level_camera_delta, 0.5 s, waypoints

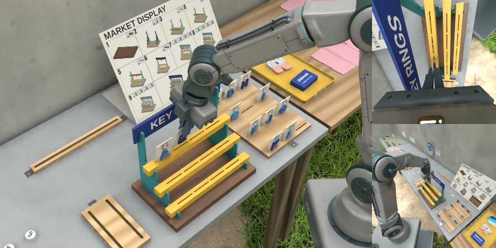R -4 882 851, -21 97 8, 65 20 -73, 3. Base. Camera 1895, 0 71 70, 100 0 0

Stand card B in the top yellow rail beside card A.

R502508498499500499497 B500500500
